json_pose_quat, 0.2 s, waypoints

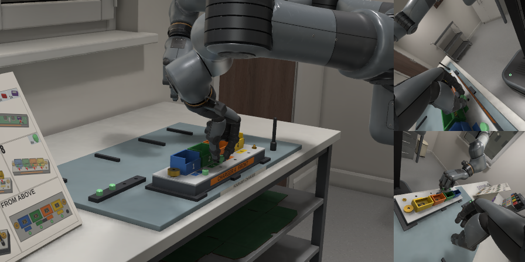R 620 -51 158, 1 1 -100, -35 94 1, 26, tips 17 26 123, 25 68 125, 6 68 124, -13 40 67. L 442 92 75, 12 -13 -98, 25 96 -9, 0, tips 17 -36 124, 25 -60 125, 6 -44 67, -13 -42 59. Base. Camera -139 1297 476, 45 -85 -26, -88 -48 4
{"right": {"position": [0.620, -0.051, 0.158], "rotation": [0.005, -0.176, 0.984, 0.004], "gripper": 0.026, "thumb": [0.017, 0.026, 0.123], "index": [0.025, 0.068, 0.125], "middle": [0.006, 0.068, 0.124], "ring": [-0.013, 0.040, 0.067]}, "left": {"position": [0.442, 0.092, 0.075], "rotation": [0.069, 0.124, 0.988, -0.056], "gripper": 0.000, "thumb": [0.017, -0.036, 0.124], "index": [0.025, -0.060, 0.125], "middle": [0.006, -0.044, 0.067], "ring": [-0.013, -0.042, 0.059]}, "base": [0.000, 0.000, 0.000]}

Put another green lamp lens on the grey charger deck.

{"right": {"thumb": [0.017, 0.025, 0.123], "ring": [-0.013, 0.040, 0.066]}, "left": {"position": [0.441, 0.093, 0.072], "thumb": [0.019, -0.041, 0.123], "index": [0.025, -0.055, 0.124], "ring": [-0.014, -0.042, 0.059]}}
